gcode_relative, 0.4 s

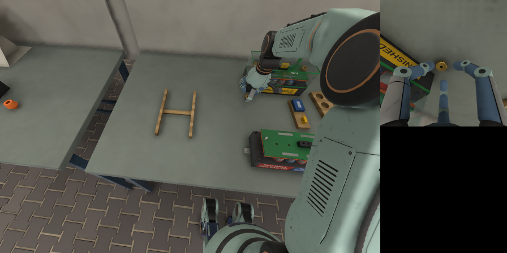R 560 4 892, 12 0 -99, -25 97 -3, 44, tips 0 -30 147, 26 15 146, -26 15 146. Base. Camera 45 218 1417, 50 6 -86, 12 -99 0

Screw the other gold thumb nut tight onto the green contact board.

G91 G1 X6.2 Y-3.8 Z-16.4 A0.0 B0.0 C0.0 S31.7
M100 (thumb) 0.0 7.7 -0.1
M100 (index) -5.6 -2.9 0.1
M100 (middle) 5.6 -3.9 0.1
